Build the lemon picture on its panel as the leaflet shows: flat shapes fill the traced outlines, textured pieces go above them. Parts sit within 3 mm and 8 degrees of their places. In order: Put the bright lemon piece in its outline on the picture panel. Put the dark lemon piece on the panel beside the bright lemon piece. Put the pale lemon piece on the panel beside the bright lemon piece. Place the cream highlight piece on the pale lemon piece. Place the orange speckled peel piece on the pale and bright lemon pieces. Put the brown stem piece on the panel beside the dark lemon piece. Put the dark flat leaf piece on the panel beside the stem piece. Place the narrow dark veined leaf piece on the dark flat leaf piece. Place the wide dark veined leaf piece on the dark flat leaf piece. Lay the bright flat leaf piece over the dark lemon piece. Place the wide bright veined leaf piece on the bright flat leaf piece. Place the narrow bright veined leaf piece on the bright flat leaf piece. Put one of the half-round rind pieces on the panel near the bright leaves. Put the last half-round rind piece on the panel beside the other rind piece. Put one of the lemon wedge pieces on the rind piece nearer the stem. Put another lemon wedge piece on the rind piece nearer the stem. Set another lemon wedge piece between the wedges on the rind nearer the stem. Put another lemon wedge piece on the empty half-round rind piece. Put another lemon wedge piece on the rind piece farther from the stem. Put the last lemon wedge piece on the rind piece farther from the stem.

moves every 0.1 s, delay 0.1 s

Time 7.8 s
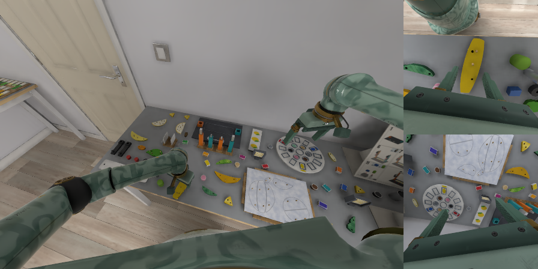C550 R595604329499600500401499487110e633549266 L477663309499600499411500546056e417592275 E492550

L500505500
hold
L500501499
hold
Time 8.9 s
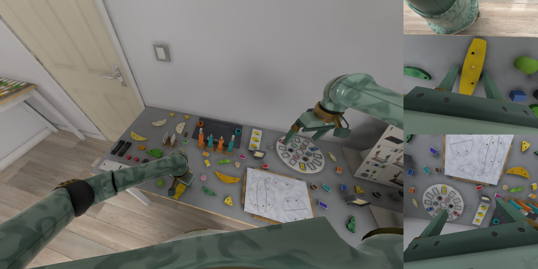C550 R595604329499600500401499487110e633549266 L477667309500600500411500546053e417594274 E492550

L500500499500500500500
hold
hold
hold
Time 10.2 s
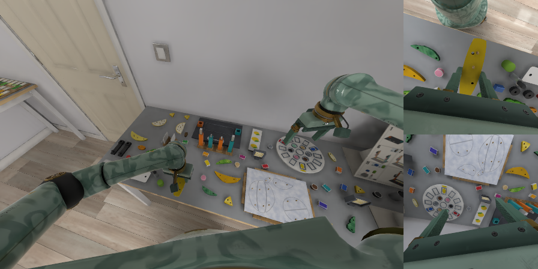C550 R595604329499600500401499487110e633549266 L477650309501600500401500516039e413588277 E492550

L500490500500484501500
L500495500500491500500
hold
hold
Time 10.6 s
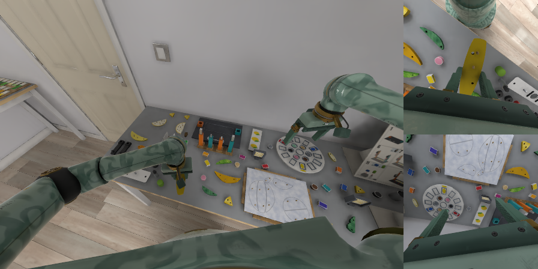C550 R595604329499600500401499487110e633549266 L477645310500600500400500490039e412586279 E492550

hold
B500500495
B501501486
B501502475
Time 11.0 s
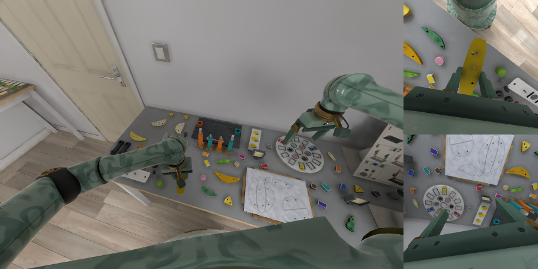C550 R596604329499600500401500487110e633549267 L477645309500600500400500490039e412586278 E492550

B501502466
B502502457
B502503448
R500500500 B502503439
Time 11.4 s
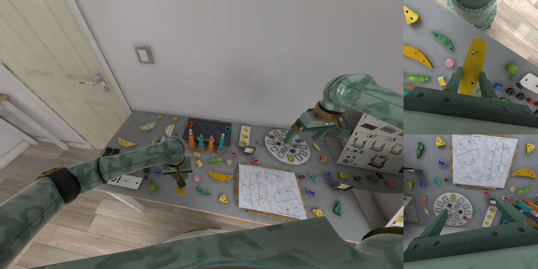C550 R595604329499600500401499487110e633549266 L477645309500600500400500490039e412586278 E492550

L500499499 B503503433
B503504427
B503504423
B504504420
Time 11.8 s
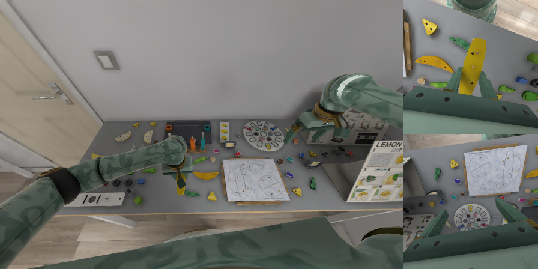C550 R595604329499600500401499487110e633549266 L477645309500600500400500490039e412586279 E492550

B504505419
B503505417
B503504419
B503504421
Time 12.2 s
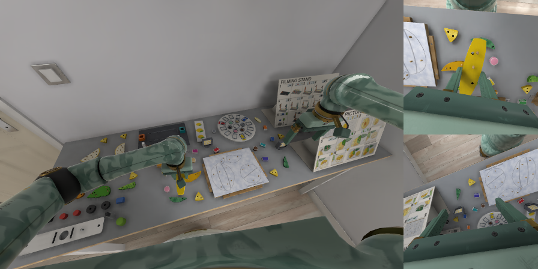C550 R595604329499600500401499487110e633549266 L477645309500600500400500490039e412586279 E492550

B503504425
B503504430
B503503436
B503503443
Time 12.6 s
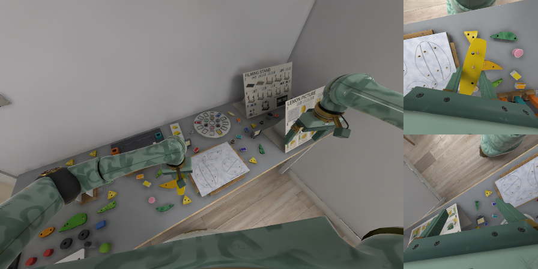C550 R595604329499600500401499487110e633549266 L477645309500600500400500490039e412586279 E492550

B502503451
B501502461
B501501471
B501501480
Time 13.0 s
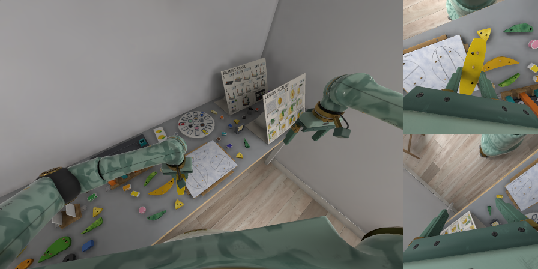C550 R595604329499600500401499487110e633549267 L477645309500600500400500490039e412586279 E492550

B500501490
hold
hold
hold
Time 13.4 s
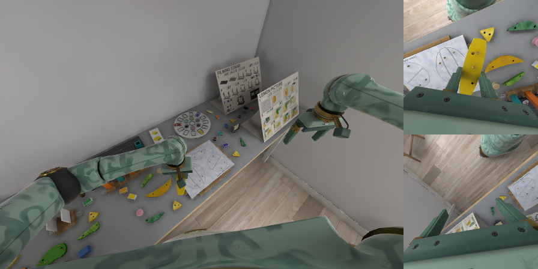C550 R595604329499600500401499487110e633549267 L477645309500600500400500490039e412586279 E492550

hold
L505502504500494500500
L510504508500488500500
L517508513500479500500
